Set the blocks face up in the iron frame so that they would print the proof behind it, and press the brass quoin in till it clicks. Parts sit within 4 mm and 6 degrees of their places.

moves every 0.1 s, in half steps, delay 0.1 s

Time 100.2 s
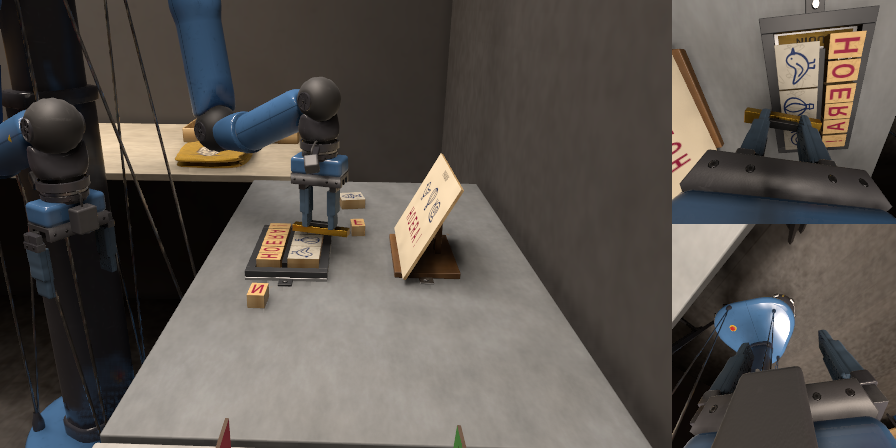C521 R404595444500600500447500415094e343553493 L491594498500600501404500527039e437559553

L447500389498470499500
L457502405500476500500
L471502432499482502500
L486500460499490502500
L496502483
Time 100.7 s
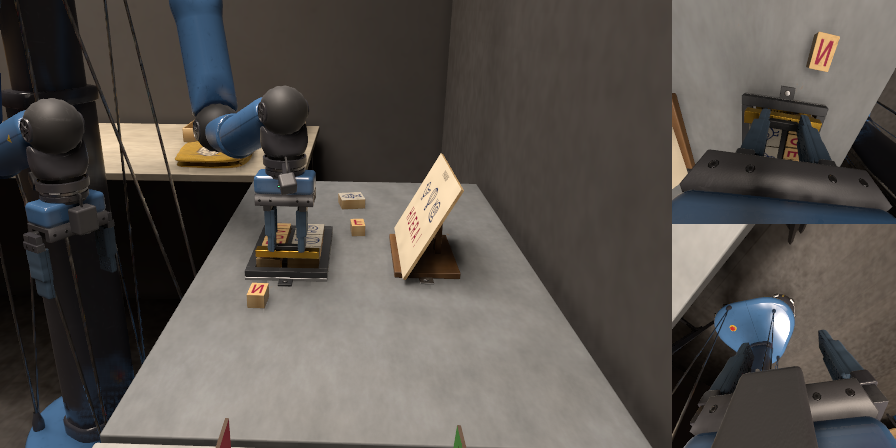C521 R404595443500600500447500415094e343553493 L479594473500600501400500505039e440556540

L499504494498498499500
hold
L500502500
hold
hold
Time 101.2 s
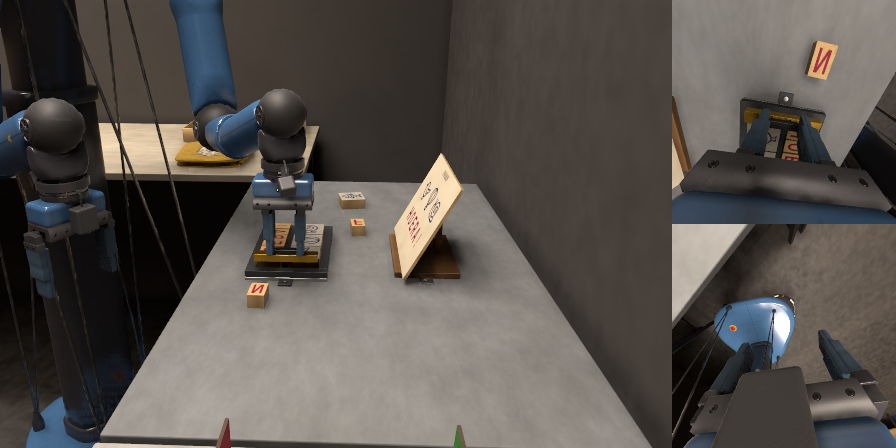C521 R404595444500600500447500415094e343553493 L479595472500600500400500504039e440556539

hold
L500504500
L500510500
L499512502
L499510502
L499508502
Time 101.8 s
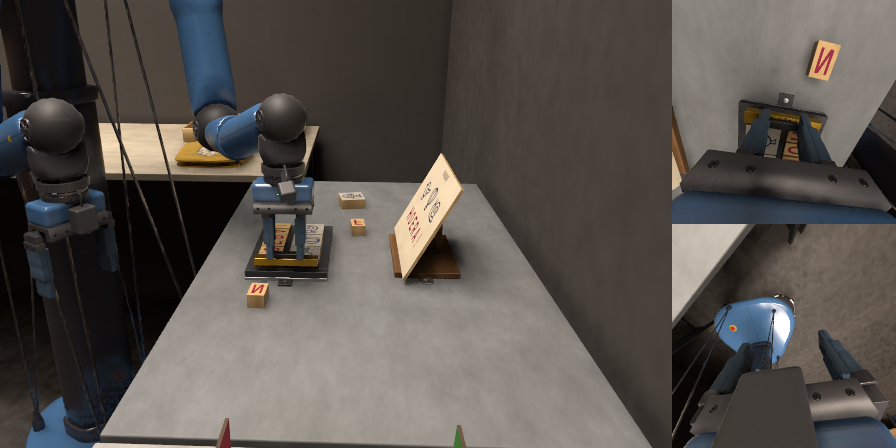C521 R404595444500600500447500415094e343553493 L479597472500600500400500504039e440556540

L500506503
L501502508
L500500516
L500500516
L501498514
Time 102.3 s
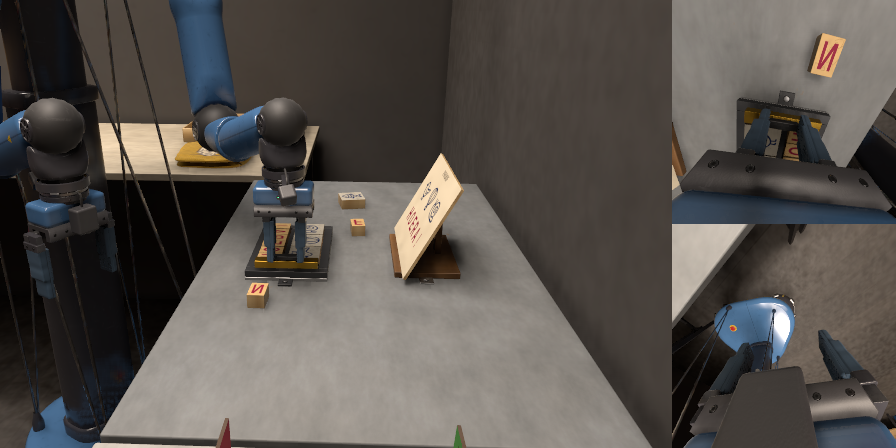C521 R404595444500600500447500415094e343553493 L479599473500600500400500504039e439556542

L501498511
L500500510
hold
hold
L500498497
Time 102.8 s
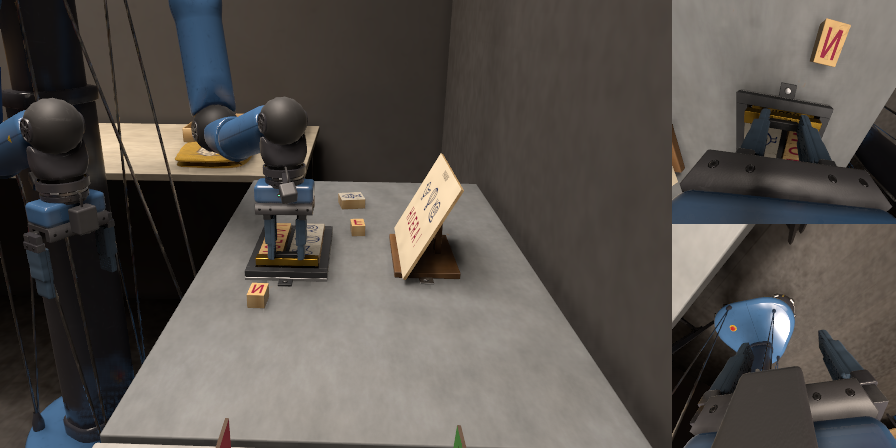C521 R404595444500600500447500415094e343553493 L479599477500600500400500504039e438557544

hold
L500502497
L500508497
L500510500
L500512500
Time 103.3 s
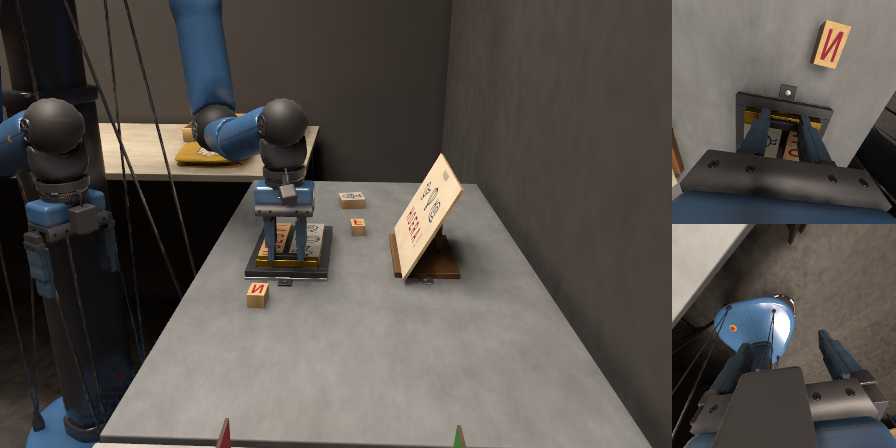C521 R404595444500600500447500415094e343553493 L479599476500600500400500504039e438557543

L500512500
L500508500
L500504500
hold
hold
L500506500
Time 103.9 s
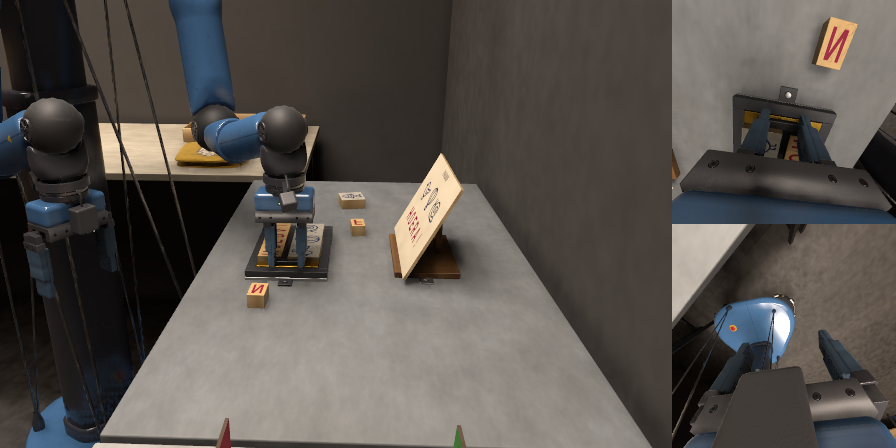C521 R404595444500600500447500415094e343553493 L479602476501600500400501504039e438557543

L500510500
L500516500
L500520500
L500524500
L499526502
L500524500500500503500
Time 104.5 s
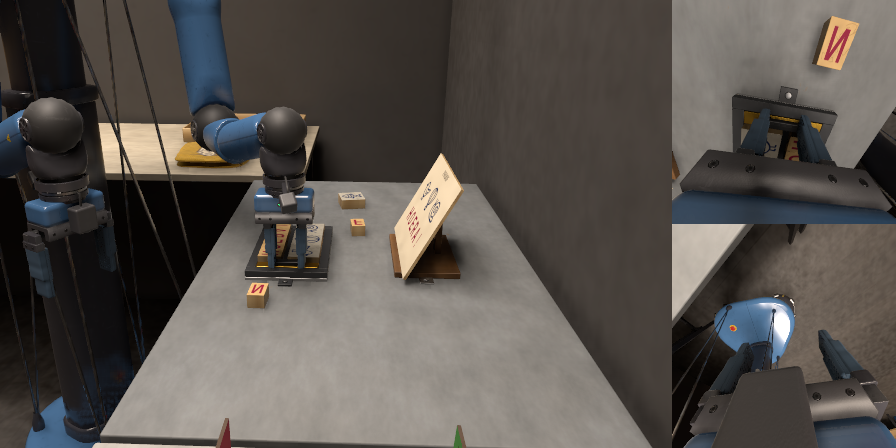C521 R403595444500600500447500415094e343553493 L479603476501600500400501504039e438557543

hold
hold
hold
L500516500
L500510500
L500504500
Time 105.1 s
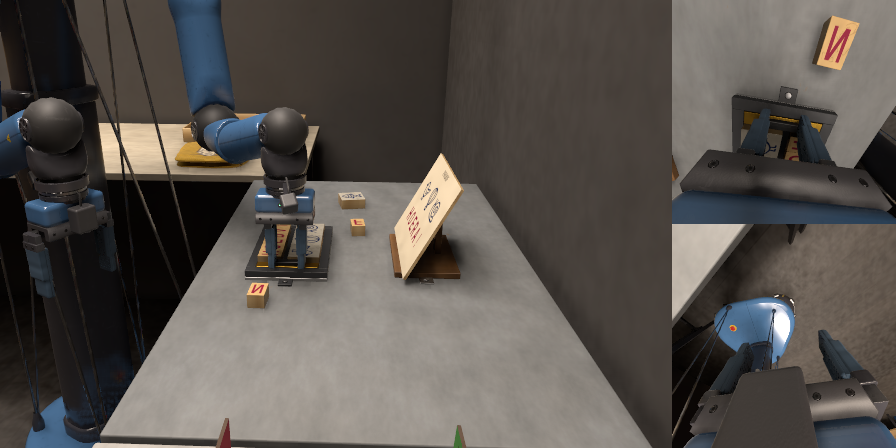C521 R403595444500600500447500415094e343553493 L479603476500600500400500504039e438557543

L500498500
hold
hold
L500498500500500500517
hold
hold
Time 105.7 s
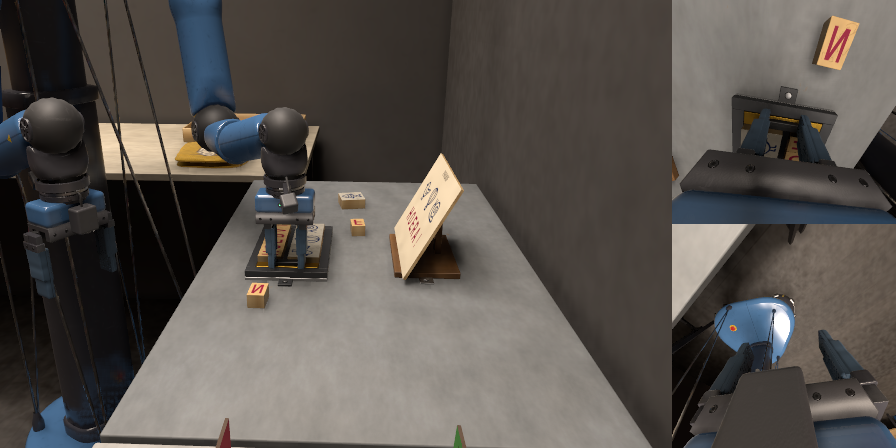C521 R404595444500600500447500415094e343553493 L479603476500600500400500504039e438557544

hold
hold
hold
L500498500
L498490499
L497478500
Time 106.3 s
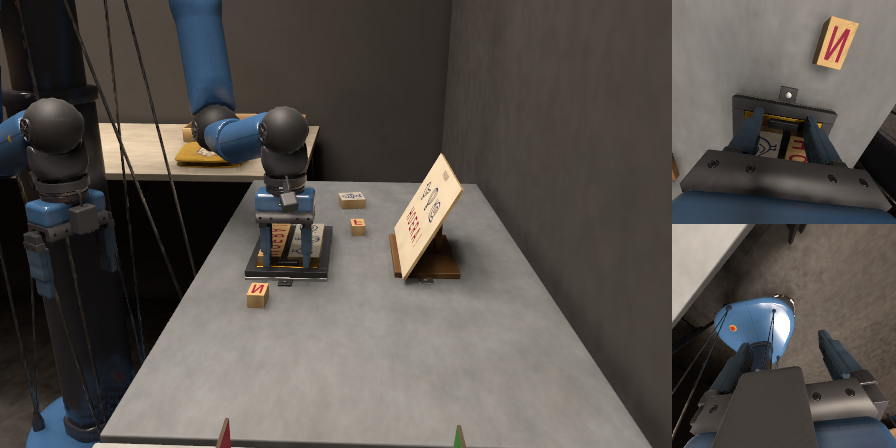C521 R404595444500600500447500415094e343553493 L479602476500600500400500504056e438557543

L497468503
L492464506
L471472520
L447484536
L425494550
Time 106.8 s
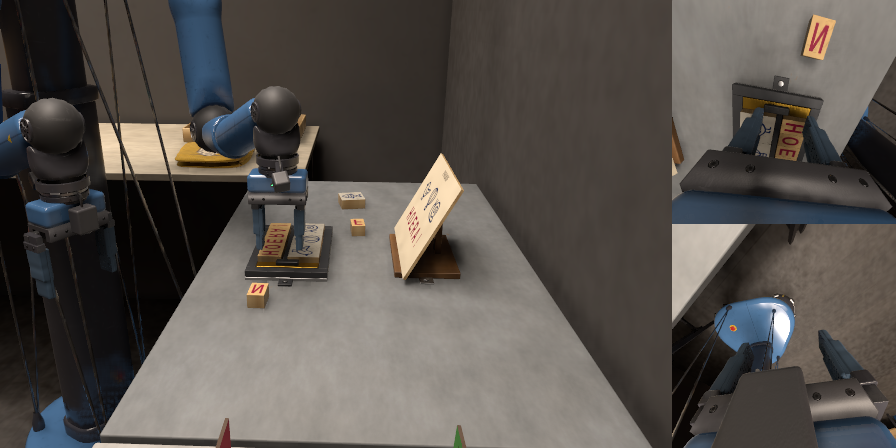C521 R404595444500600500447500415094e343553493 L474595479500600500400500503056e437557545

L412498560
L407500563
L411500561
L423502553
L439502540
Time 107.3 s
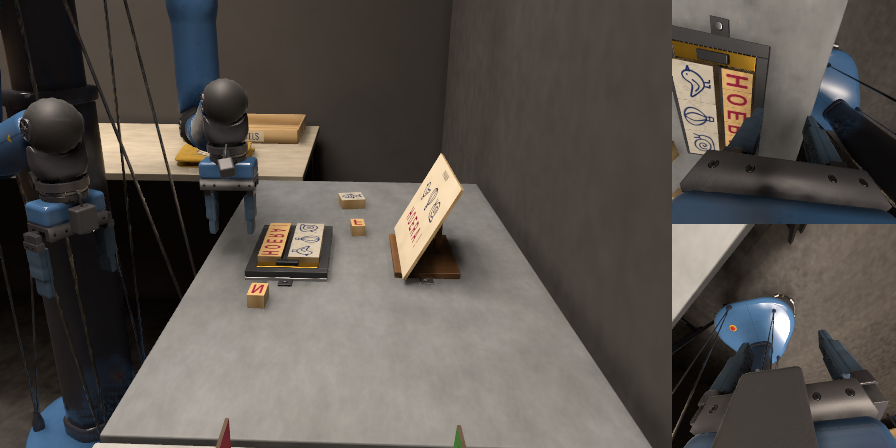C521 R404595444500600500447500415094e343553493 L453594493501600500400501504056e426560565

L461502525
L481502513
L493500505
hold
hold
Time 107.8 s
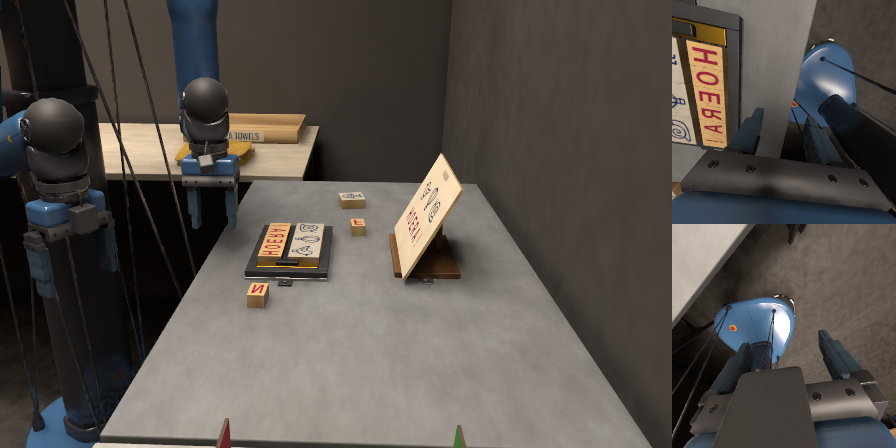C521 R404595444500600500447500415094e343553493 L444594500500600500400500504056e424559574

hold
hold
hold
hold
hold
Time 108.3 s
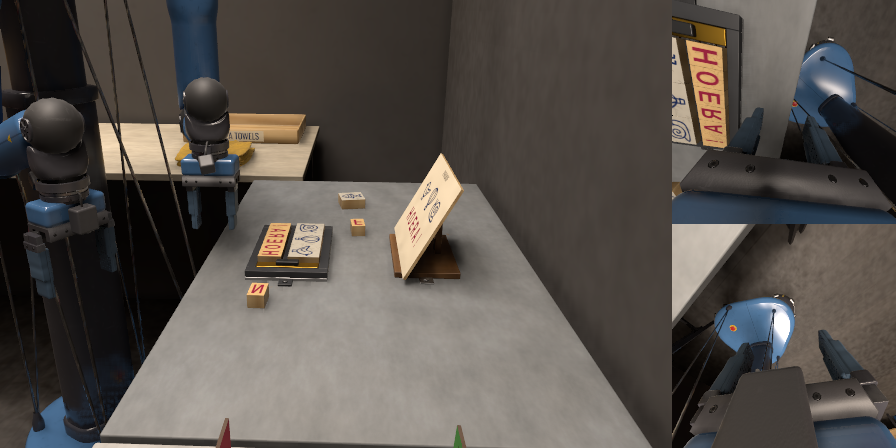C521 R404595444500600500447500415094e343553493 L444594500500600500400500504056e424559573

hold
hold
hold
hold
hold
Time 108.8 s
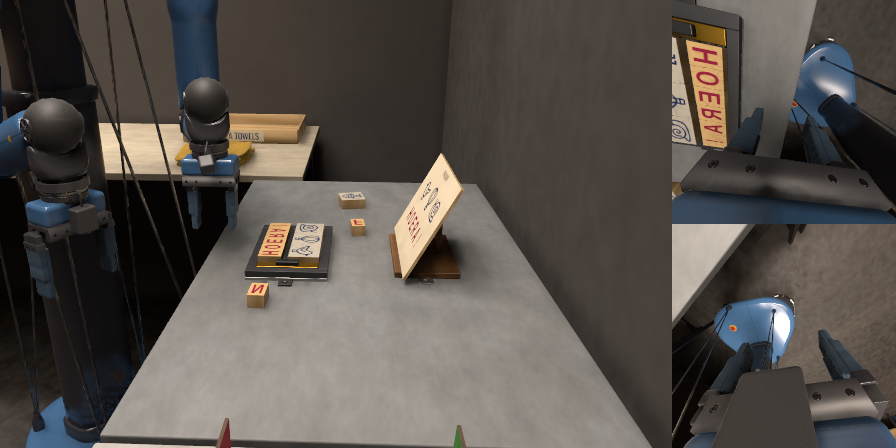C521 R404595444500600500447500415094e343553493 L444594500500600500400500504056e424559573

done
